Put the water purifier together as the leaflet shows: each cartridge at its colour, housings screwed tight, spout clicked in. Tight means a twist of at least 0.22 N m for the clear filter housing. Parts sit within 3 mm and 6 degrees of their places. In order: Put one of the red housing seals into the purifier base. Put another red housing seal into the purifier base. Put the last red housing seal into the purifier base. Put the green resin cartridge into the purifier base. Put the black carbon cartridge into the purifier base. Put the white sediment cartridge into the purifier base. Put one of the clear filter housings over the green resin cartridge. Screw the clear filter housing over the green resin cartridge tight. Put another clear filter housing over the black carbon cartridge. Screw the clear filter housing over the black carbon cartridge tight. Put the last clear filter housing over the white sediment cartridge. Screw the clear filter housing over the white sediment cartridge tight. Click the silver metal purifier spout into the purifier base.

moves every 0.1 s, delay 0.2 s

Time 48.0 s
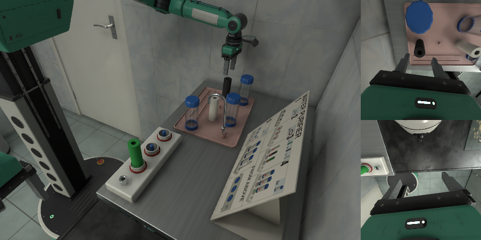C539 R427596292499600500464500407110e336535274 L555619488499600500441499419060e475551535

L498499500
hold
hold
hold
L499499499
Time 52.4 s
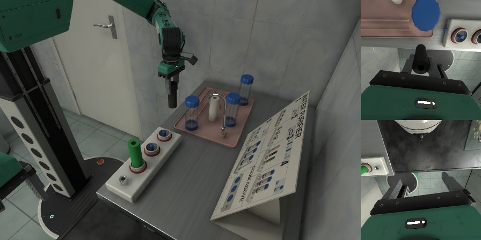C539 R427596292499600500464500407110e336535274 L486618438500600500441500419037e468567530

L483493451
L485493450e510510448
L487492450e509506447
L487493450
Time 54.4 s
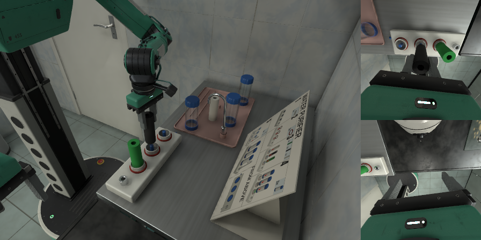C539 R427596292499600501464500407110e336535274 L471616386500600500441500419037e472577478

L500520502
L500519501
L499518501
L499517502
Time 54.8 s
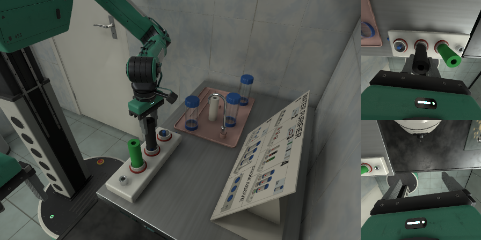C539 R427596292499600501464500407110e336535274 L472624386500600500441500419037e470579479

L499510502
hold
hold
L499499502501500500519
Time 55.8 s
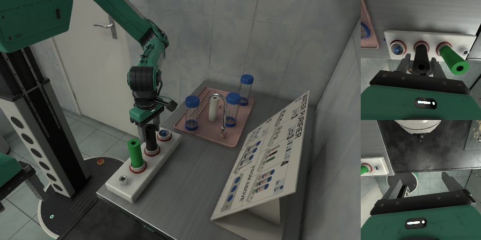C539 R427596292499600501464500407110e336535274 L472629386500600500442500419056e469581479

hold
L499483501e507493498
L501468503
L513465512
L524471523
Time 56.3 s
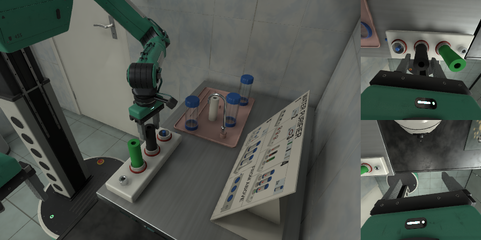C539 R427596292499600501464500407110e336535274 L472622387500600500442500419056e471578479

L533481533
L538491537500500500504
L540496539
L541496538
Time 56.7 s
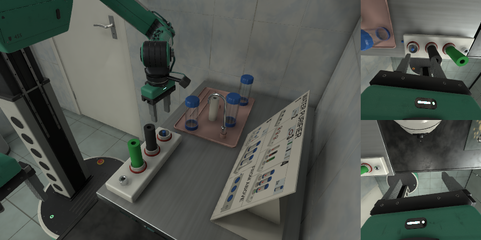C539 R427596292499600501464500407110e336535274 L485614399500600500441500419059e476573491

L540496538
L540496539e506484530
L541496539
L541495539499500500500
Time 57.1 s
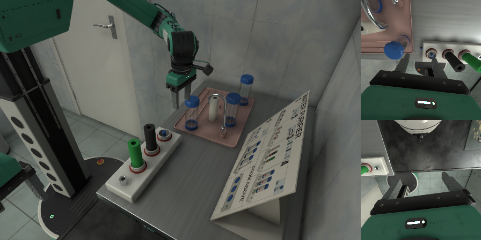C539 R427596292499600501464500407110e336535274 L503612416500600500441500419060e478567505

L540496539
L540496539
L540500538
L537505536
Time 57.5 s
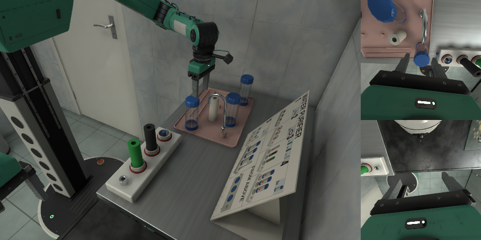C539 R427596292499600501464500407110e336535274 L521611432500600500441500419060e479561516

L528515528
L517522518
L507516508
hold
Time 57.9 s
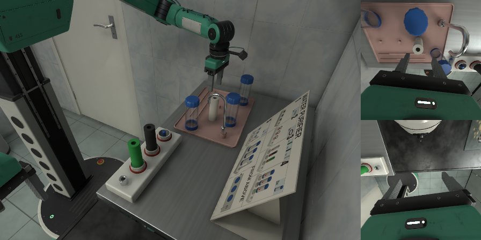C539 R427596292499600500464500407110e336535274 L533617444499600500441499419060e478560520

hold
hold
L499511501
L500524501
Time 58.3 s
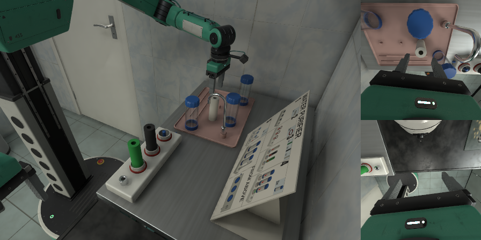C539 R427596292499600501464500407110e336535274 L534618445500600500441500419060e478560520

L500533500e498509491
L500535500e497509490
L499529501
L499520501
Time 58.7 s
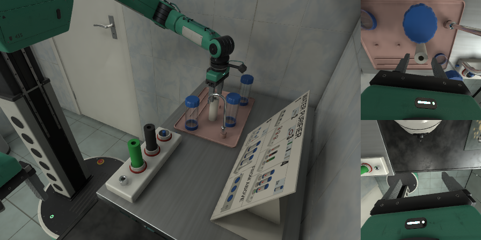C539 R427596292499600500464500407110e336535274 L534631444500600500441500419060e476564517

L499509501
hold
hold
L500499501500500500468
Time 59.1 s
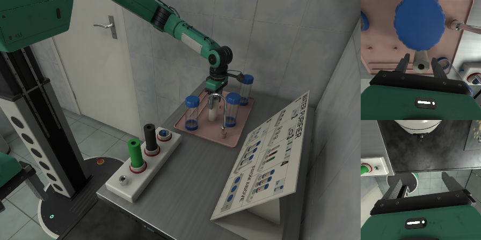C539 R427596292499600501464500407110e336535274 L534637444500600500441500419060e475566516

hold
hold
hold
hold
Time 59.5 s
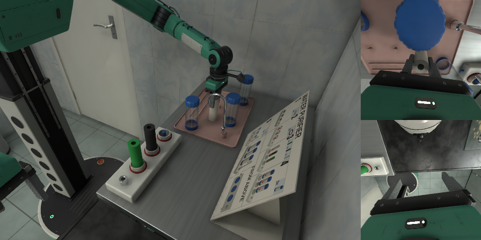C539 R427596292499600501464500407110e336535274 L534637445500600500441500419037e476566516

hold
L499487501
L498474501
L492463502
L482460503
L468466505
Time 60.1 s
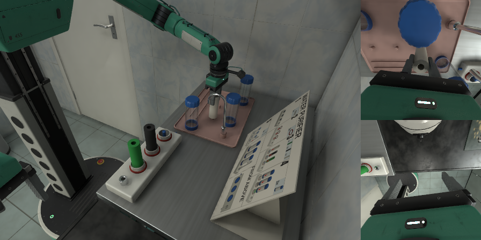C539 R427596292499600501464500407110e336535274 L534630444500600500441500419037e476563519

L455476508
L446487509e488498526
L444495507e487500523
L443499500e488504515
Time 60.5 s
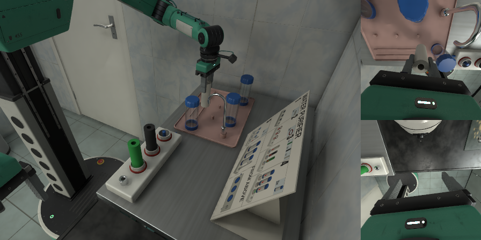C539 R427596292499600501464500407110e336535274 L519617446501600500441500419037e472561530

L445500491
L452500477
L460500464
L471500455
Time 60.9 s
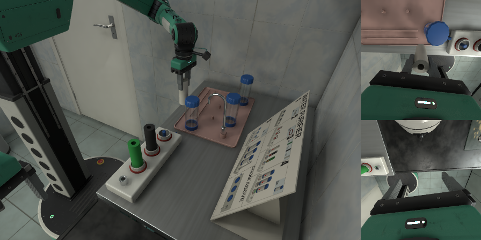C539 R427596292499600500464500407110e336535274 L495616444501600500441500419037e468564532

L481499449
L487499446
L490498447
L491498454
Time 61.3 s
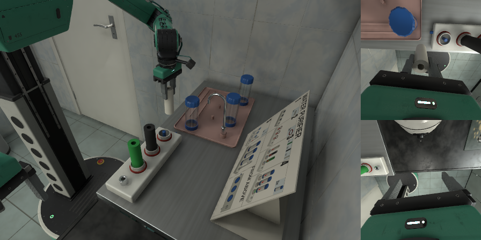C539 R427596292499600500464500407110e336535274 L484616423500600500441500419037e472572512

L493498464
L496499481
Le503498493
hold
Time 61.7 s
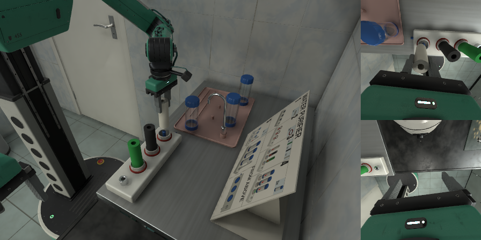C539 R427596292499600501464500407110e336535274 L481616405500600500441500419037e473575497

hold
L500508502
L501517502
L500520502
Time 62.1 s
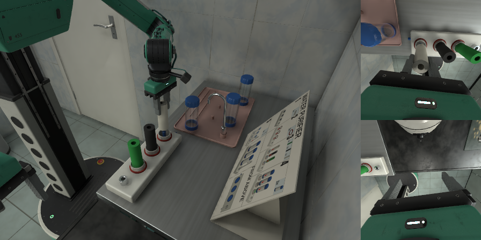C539 R427596292499600500464500407110e336535274 L482616405500600499441499419037e473575497

L500519502
L499519502
L499516502
L499509501
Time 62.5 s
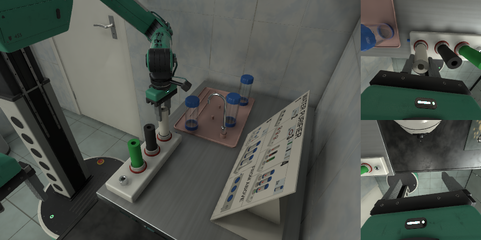C539 R427596292499600501464500407110e336535274 L482625405500600500441500419037e471577498

hold
hold
hold
L500502501500500500519
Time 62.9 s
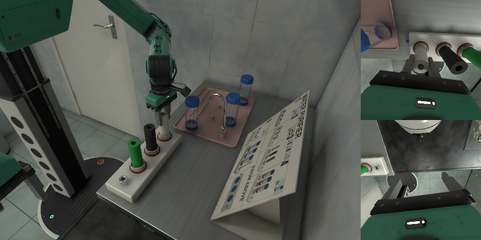C539 R427596292499600501464500407110e336535274 L482628405500600500441500419037e471578497

hold
hold
hold
L499498502
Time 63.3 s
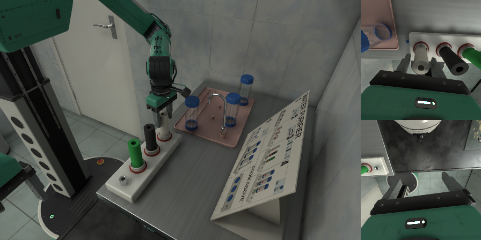C539 R427596292499600501464500407110e336535274 L482629405500600500441500419056e470578497

hold
hold
hold
L500485501
L501471502500499500500
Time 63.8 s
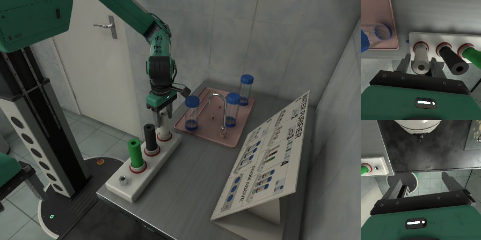C539 R427596292499600501464500407110e336535274 L482629405500600500441500419056e470578498

L510466510500494500500
L520471521500487500500
L530481530500477500500
L536492535500468500524e499494524
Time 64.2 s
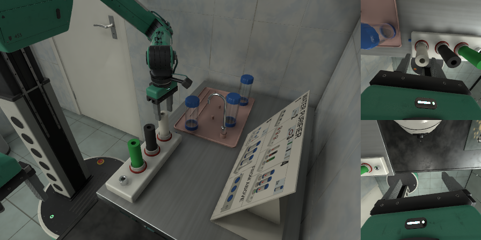C539 R427596292499600501464500407110e336535274 L485618408500600500447500415056e473574501

L538497537500463500500e497496524
L537497536500464500500e497497521
L532498531500473500500
R499499501 L524498524500483500500
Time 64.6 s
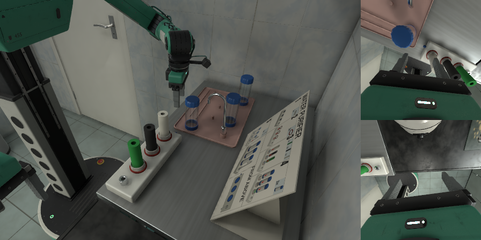C539 R427596292499600501464500407110e336535274 L500614422500600500492500400080e472573512

L513499514500492499500
hold
hold
hold
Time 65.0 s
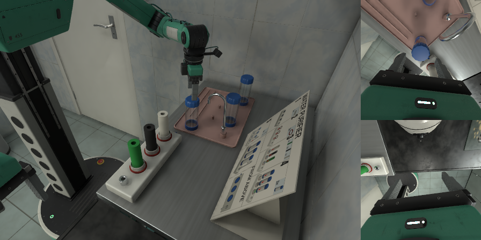C539 R427596292499600500464500407110e336535274 L509614431500600500515500401080e471572515

hold
L500508501
L501517501
L500524501
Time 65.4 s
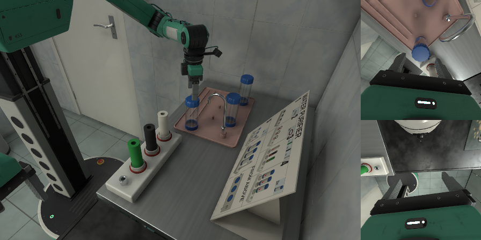C539 R427596292499600501464500407110e336535274 L509614431501600500514500401080e471572515

L500525501500500500500
L499522501
L499515502
L500507502
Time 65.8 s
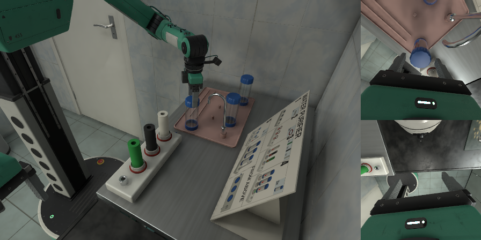C539 R427596292499600501464500407110e336535274 L510624430500600500514500401080e469575514

hold
hold
L499499501500500500468
hold
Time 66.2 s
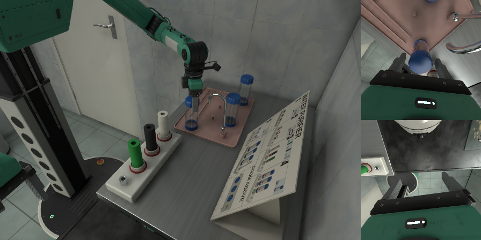C539 R427596292499600501464500407110e336535274 L510627431500600500514500401080e468576514

hold
hold
hold
hold
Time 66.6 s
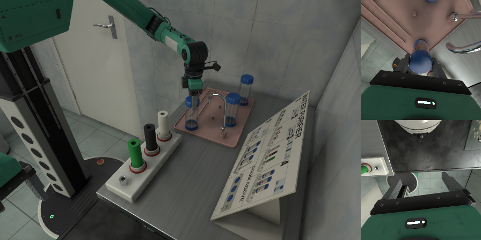C539 R427596292499600501464500407110e336535274 L510627431500600500514500401058e468576514

L499484500
L499468498500499500500
L498456491500496500500
L496452483500493500500e515490482
L494455472500491500500e520485474
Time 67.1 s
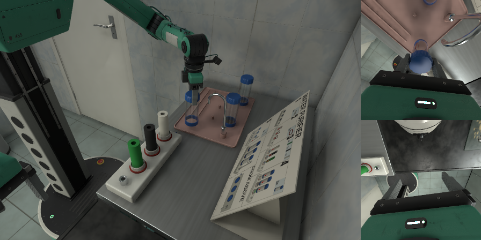C539 R427596292499600500464500407110e336535274 L509616429500600500517500401058e471573513

L492462463500489500500e525477469
L491471456500488500500e527471465
L490477453500487500500e523473461
L486480453500486500500e518477459
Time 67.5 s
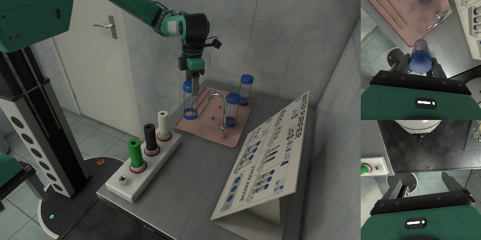C539 R427596292499600500464500407110e336535274 L507600413500600500532500405058e481564501

L482481454499486500500e514478459
L476480456499486500500e510480461
L471480460499486500500e509478462
L466481465500486500500e507477465
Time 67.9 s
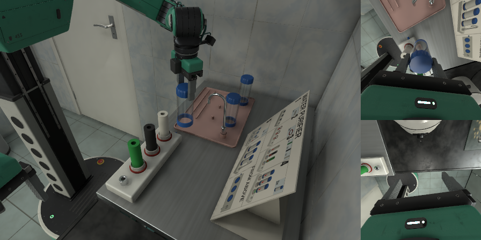C539 R427596292499600501464500407110e336535274 L499592392500600500552500414058e487555483

L461481469500486500500e504481467
L457481473499487500500e498491468
L454482476499488500500e497491469
L453485478500489500500e497488469
